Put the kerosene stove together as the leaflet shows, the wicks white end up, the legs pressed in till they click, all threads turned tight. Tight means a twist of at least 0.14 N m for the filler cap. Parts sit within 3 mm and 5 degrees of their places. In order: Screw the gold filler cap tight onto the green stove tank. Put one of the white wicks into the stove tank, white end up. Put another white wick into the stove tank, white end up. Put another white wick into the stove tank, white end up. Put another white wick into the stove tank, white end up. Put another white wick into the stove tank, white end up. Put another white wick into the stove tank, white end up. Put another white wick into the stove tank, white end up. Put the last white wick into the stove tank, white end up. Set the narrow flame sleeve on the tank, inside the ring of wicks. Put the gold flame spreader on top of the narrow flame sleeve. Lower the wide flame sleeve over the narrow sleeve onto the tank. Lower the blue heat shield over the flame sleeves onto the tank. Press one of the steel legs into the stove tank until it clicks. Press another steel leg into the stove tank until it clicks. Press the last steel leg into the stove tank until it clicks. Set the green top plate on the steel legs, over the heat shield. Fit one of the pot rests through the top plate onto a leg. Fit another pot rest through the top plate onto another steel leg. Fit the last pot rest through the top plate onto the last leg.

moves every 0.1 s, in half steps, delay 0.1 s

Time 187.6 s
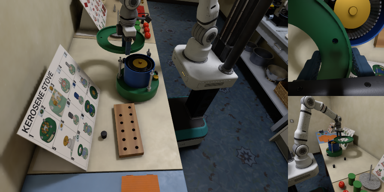C548 R499624432500600500532500405053e571526474

R585484416
R577494424
R562510439
R544522456
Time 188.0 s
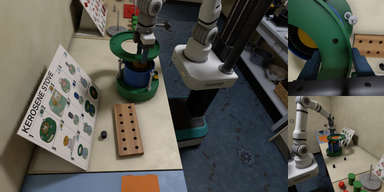C548 R518621413500600499532499405053e580524470

R523528476
R510524490
R502512498
hold
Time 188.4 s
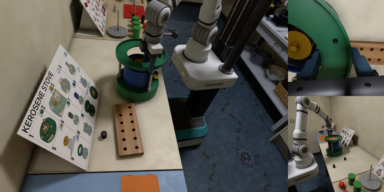C548 R523626408500600499533499405053e580525468

hold
R500506502
R500512502
R500516502
